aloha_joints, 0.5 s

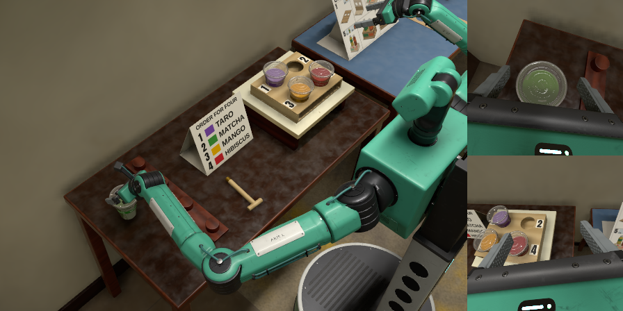R joints 15 81 20 125 -98 70 21, 527 -425 416, 82 22 -53, 26 -97 0, 110. L joints 65 69 -68 83 -118 46 27, 734 578 145, 70 9 -71, 12 -99 0, 110. Torso joints 610. Base. Camera -230 1053 1526, 44 -46 -77, -72 -69 0
[1.136, 1.205, -1.178, 1.443, -2.051, 0.802, 0.475, 1.00, 0.264, 1.405, 0.347, 2.179, -1.705, 1.214, 0.361, 1.00, 0.610, 0.000, 0.000, 0.000]

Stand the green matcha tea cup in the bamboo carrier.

[1.094, 1.190, -1.186, 1.417, -2.072, 0.750, 0.485, 1.00, 0.264, 1.406, 0.346, 2.179, -1.705, 1.213, 0.361, 1.00, 0.610, 0.000, 0.000, 0.000]
